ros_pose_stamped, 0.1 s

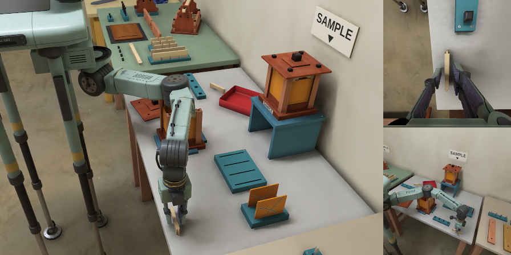R 372 -604 33, 0 0 -100, 100 -2 0, 25. Base. Camera 204 -1265 859, 25 77 -59, 95 -30 2
pose: {position: {x: 0.3725, y: -0.6045, z: 0.0334}, orientation: {x: -0.715, y: -0.699, z: 0.001, w: 0.002}}
gripper: {position: 0.0248}
base: {forward: 0.0000, left: 0.0000, turn_left: 0.000}

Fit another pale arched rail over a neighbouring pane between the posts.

pose: {position: {x: 0.3728, y: -0.6045, z: 0.0282}, orientation: {x: -0.715, y: -0.699, z: 0.001, w: 0.001}}
base: {forward: 0.0000, left: 0.0001, turn_left: 0.000}
